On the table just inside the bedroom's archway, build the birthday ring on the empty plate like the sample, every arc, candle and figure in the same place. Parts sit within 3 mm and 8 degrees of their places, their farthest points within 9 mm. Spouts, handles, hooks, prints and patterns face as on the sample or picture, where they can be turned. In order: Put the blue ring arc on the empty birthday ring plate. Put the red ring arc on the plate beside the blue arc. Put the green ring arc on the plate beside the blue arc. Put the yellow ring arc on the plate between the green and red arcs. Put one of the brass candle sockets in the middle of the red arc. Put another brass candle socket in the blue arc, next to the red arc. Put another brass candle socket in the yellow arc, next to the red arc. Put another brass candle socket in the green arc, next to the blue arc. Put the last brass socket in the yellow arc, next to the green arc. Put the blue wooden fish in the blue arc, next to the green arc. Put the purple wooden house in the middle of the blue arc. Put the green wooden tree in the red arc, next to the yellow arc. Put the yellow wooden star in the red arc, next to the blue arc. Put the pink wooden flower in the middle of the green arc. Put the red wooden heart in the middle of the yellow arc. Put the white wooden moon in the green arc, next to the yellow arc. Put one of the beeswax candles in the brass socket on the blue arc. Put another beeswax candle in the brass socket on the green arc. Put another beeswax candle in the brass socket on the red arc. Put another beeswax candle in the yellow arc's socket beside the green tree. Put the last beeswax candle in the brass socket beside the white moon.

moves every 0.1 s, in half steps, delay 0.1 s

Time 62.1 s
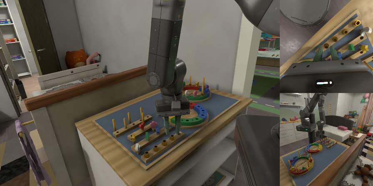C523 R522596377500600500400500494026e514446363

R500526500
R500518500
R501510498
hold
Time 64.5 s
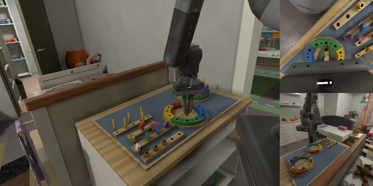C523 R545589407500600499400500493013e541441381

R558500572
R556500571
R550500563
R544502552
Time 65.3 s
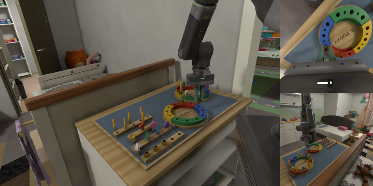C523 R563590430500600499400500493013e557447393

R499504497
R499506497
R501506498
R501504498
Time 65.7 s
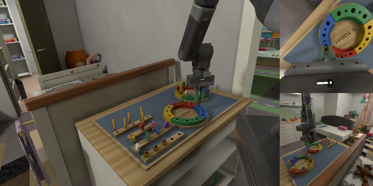C523 R563592430500600500400500493013e556448393

hold
R501500498
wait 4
R501498496
R501496496
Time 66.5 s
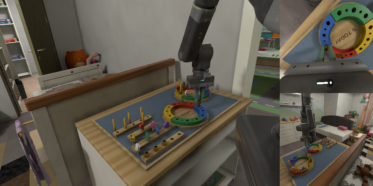C523 R563592430500600500400500493013e556449394

hold
hold
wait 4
R501500498
R500504500
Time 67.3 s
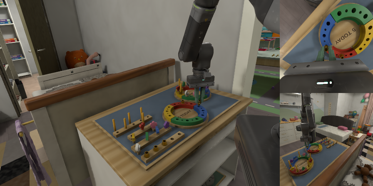C523 R563592429500600500400500493013e556448393

R502506501
R503506499
R501506498
R501506498
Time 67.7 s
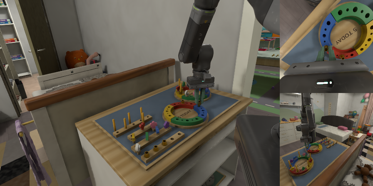C523 R563594430500600500400500493013e556450395

R501506498
R501508498
R501510498
R501510498
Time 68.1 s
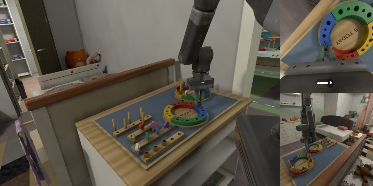C523 R563595430500600500400500493013e556451395

R501510498
R500512496
R500510496
hold
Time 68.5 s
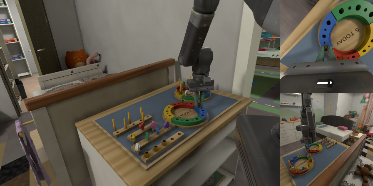C523 R563597430500600500400500493013e556452396

hold
R501502498
R501498498500502500513
hold
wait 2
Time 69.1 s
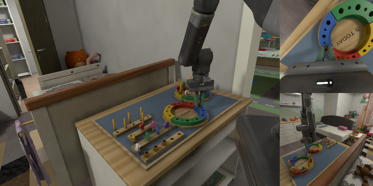C523 R563597430500600500400500494015e556452396

hold
hold
R501494498
R498476495
R494460489
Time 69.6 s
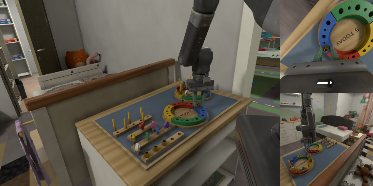C523 R563597430500600500400500494026e556452396

R476460467
R457470445
R444482430
R438492424
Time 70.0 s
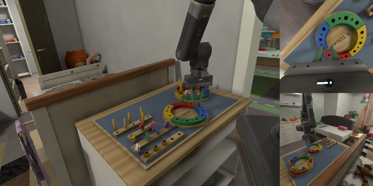C523 R557589423500600500400500494026e552444389

R436496421
R437498419
R437498419
R437498419
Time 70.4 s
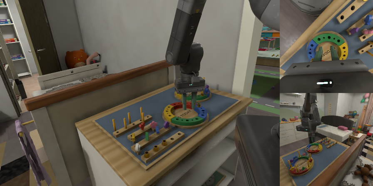C523 R541588404501600500400501494026e536440377

R437500419
R436500421
R438498422
R439500425
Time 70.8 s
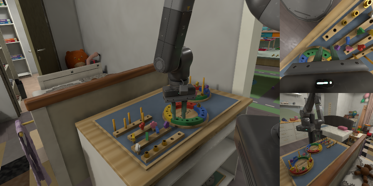C523 R527588387501600500400501494026e523439364

R445504431
R452510440
R467518457
R482522476
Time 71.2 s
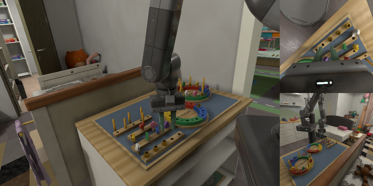C523 R516589374501600500400501494026e515440355

R491518490
R499510497
R503506499
R502506501
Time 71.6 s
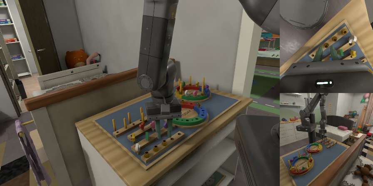C523 R514593371501600500400501494026e510444354

R500506500
R500504500
hold
hold
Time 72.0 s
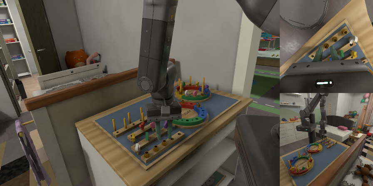C523 R514594371500600500400500494026e509445354

hold
hold
R502500501
hold
R502500501
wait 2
R502514501500498500500
R502526501
R502526501
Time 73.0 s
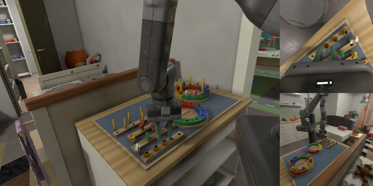C523 R514596371500600500400500494026e508446355

R503520499
hold
R501502498
R500500500500500500474
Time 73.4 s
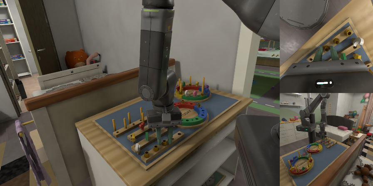C523 R514600371500600500400500493026e506451357

hold
hold
hold
hold
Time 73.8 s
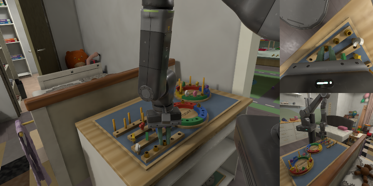C523 R514600371501600500400501493014e506451357

hold
R503480499
R503460499
R501442498
R502432505
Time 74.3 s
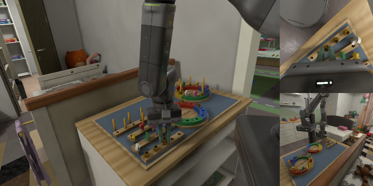C523 R514595371501600500400500493014e510443354

R507436531
R514452562
R519478583
R524496593
